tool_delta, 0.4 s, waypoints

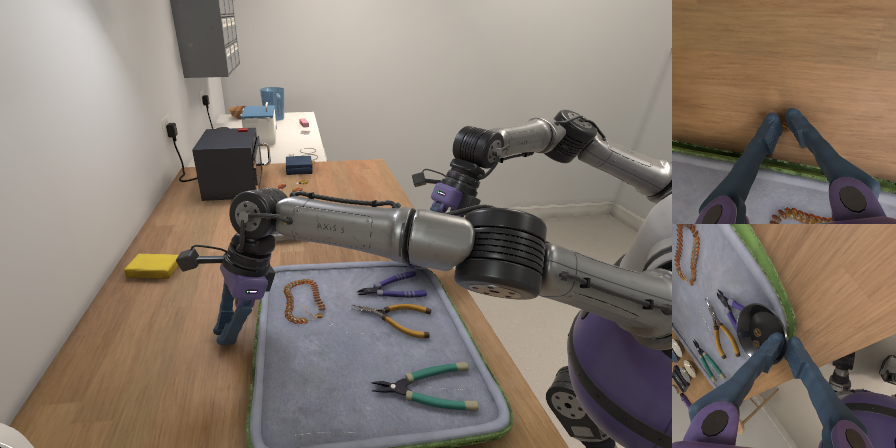R 182 407 639, -39 87 -31, 71 49 51, 3. L -178 448 460, -33 93 -18, -47 0 88, 8. Camera 465, 0 48 88, 100 1 0

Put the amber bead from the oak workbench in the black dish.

R501500501500500500497 L500494504499498502498
